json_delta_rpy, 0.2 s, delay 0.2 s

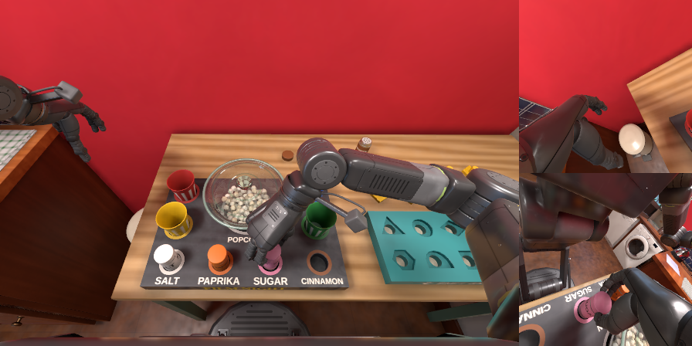R 230 -23 1003, -1 0 -100, -60 80 0, 34, tips 15 22 124, 24 72 125, 6 71 126, -10 43 56, -22 42 51. L 451 401 1108, 0 0 -100, -99 -17 0, 86, tips 15 3 125, 24 -98 125, 6 -97 125, -10 -40 66, -21 -39 59. Base. Head 0 52. Camera 67 2 1472, 62 0 -78, 0 -100 0

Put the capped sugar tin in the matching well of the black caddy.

{"right": {"position": {"x": -0.2, "y": -0.8, "z": -9.2}, "grip": 0.21}}
